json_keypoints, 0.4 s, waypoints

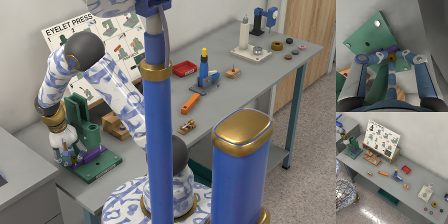R 462 25 51, 0 -22 -98, 87 47 -11, 19, tips 0 -19 146, 16 9 146, -14 8 146. Base. Camera -576 682 1033, 56 -61 -56, -75 -67 -2
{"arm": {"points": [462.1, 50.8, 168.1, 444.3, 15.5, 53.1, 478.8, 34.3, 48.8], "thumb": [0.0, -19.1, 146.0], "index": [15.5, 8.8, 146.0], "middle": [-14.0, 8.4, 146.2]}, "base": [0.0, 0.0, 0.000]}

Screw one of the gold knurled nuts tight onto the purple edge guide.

{"arm": {"points": [462.0, 50.7, 159.6, 450.7, 19.0, 43.8, 472.2, 30.7, 41.1], "thumb": [0.0, -12.0, 142.9], "index": [5.1, 3.4, 140.9], "middle": [-4.7, 2.4, 141.6]}}
